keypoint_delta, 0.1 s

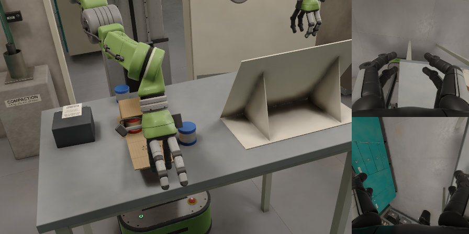R -56 510 588, 11 88 -46, -21 47 86, 126, tips 18 -93 133, 18 94 134, -18 92 134, -18 -93 134. L 499 496 1442, 0 100 0, 38 0 -92, 57, tips 19 36 146, 18 -36 146, -18 -37 146, -18 37 146. Base. Camera 635, -4 52 86, 100 8 0

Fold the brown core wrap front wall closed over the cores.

R500509501t500499501i500500499m500501500r500501500 L500500500498500504502500495t500500500i500500500m500499500r500501500 B500500500
